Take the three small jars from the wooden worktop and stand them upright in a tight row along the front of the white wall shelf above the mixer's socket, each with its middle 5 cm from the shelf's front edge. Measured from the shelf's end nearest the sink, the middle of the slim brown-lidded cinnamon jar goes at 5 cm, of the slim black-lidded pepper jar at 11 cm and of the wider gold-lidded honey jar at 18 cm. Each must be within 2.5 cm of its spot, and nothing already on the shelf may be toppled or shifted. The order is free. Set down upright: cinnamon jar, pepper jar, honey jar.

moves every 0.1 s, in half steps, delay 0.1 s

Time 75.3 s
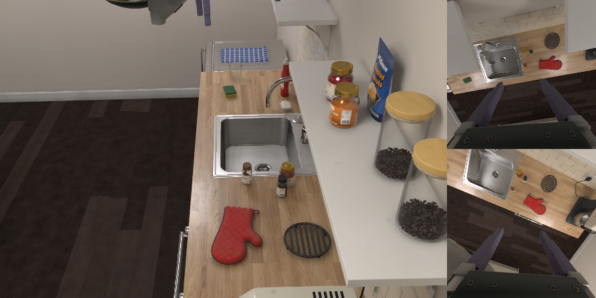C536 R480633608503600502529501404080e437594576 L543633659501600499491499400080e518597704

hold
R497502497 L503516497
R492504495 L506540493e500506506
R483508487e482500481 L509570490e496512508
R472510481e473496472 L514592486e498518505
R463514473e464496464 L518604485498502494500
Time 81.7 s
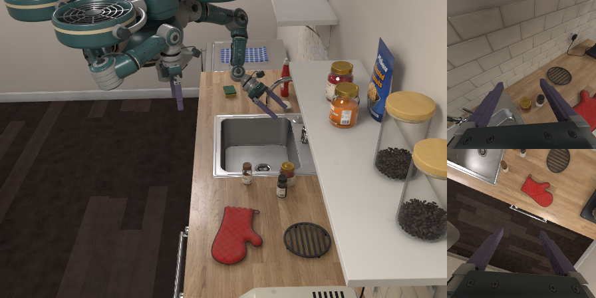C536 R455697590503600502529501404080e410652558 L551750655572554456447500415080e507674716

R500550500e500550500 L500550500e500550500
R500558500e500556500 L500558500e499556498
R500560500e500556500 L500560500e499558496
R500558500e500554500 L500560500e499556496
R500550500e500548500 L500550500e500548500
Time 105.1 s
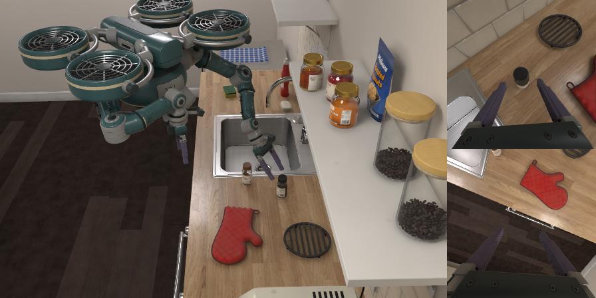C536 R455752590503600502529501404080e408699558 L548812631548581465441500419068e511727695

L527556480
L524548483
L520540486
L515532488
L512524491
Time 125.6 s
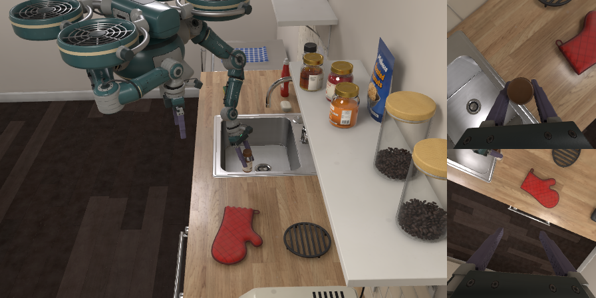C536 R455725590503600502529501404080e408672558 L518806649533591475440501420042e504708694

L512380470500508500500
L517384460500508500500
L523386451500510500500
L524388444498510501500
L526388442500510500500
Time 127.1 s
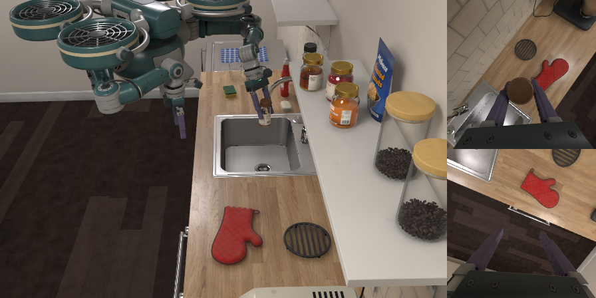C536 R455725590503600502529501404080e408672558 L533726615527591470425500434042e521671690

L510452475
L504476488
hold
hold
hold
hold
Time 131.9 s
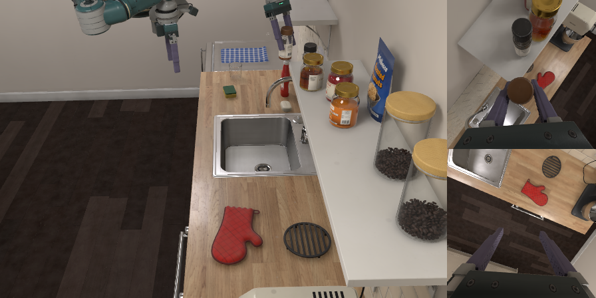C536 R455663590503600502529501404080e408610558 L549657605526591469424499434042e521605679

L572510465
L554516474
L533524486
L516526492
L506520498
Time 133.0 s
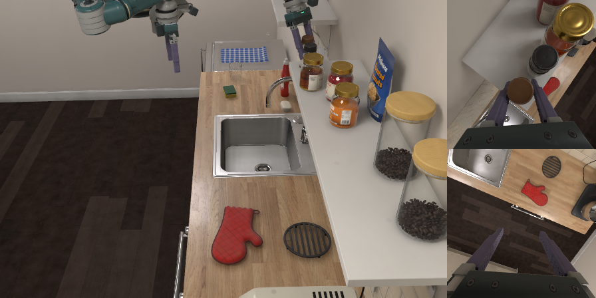C536 R455663590503600502529501404080e408610558 L563662598527591469424500435042e517608664

L496500501
L485496516
L471494532
L453492547
L438490551
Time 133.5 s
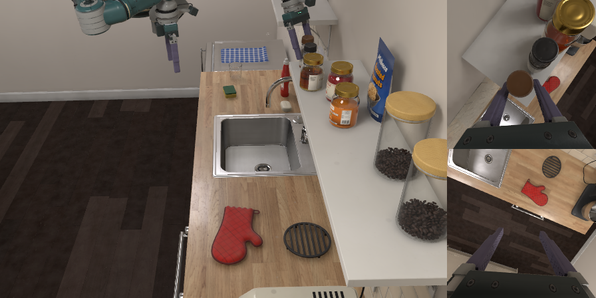C536 R455663590503600502529501404080e408610558 L560662601527591469424500434051e519608669

L424488543e510488569
L418486526e504486545
L417486511
L425486504501500502529
L437488502
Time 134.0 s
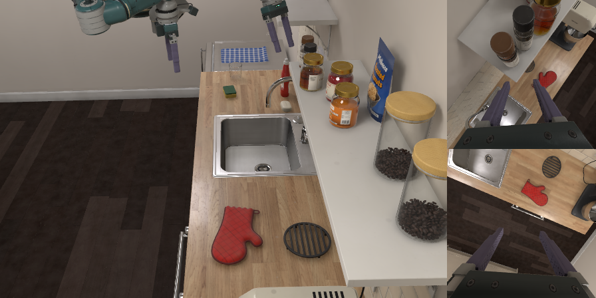C536 R455663590503600502529501404080e408610558 L543659609528591469424501434051e521606683

L453490500
L472494500
hold
L497500499
hold
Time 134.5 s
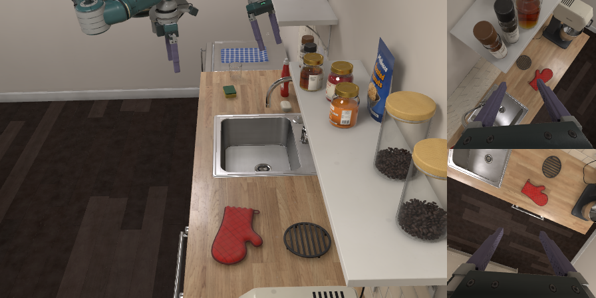C536 R455663590503600502529501404080e408610558 L533657609528591469425500434071e521605683

hold
hold
hold
hold
hold
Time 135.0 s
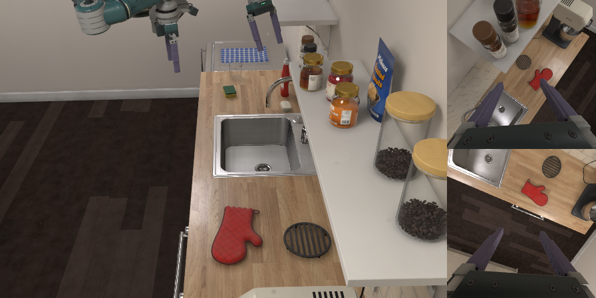C536 R455663590503600502529501404080e408610558 L533658609527591469424500434080e521605683

hold
hold
hold
hold
hold
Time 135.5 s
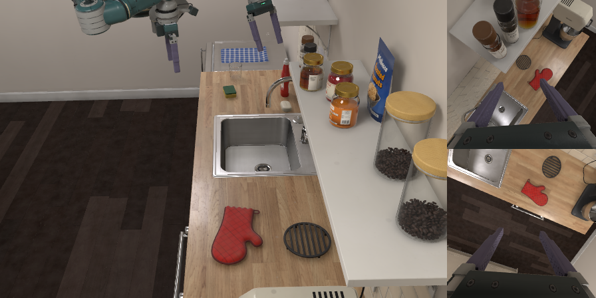C536 R455663590503600502529501404080e408610558 L533658609527591469424500434080e521605683

done
